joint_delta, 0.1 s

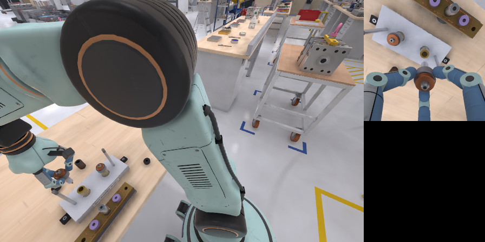R joints -15 6 98 -3 66 -67, 422 110 1056, 1 0 -100, 11 99 0, 28, tips 0 -22 146, 20 12 146, -19 10 146. Torso joints 216. Base. Head -66 45. Camera 8 135 1467, 29 -65 -70, -92 -40 0

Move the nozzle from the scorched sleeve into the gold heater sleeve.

R504519538501444499485t500515493i481488489m519490489
